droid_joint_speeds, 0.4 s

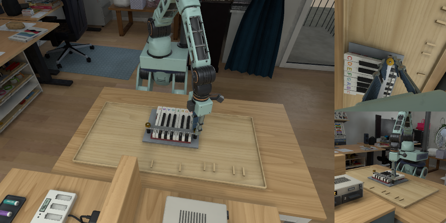R joints -29 42 -2 95 3 44 -94, 500 247 83, 0 0 -100, 87 49 0, 23. Torso joints 321. Base. Camera 1160 209 779, -73 -10 -68, -15 99 0

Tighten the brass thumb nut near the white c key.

[-0.38, 0.05, -0.52, 0.00, 0.50, 0.04, 1.71, 1.00, 0.002, 0.000, 0.000, 0.000]
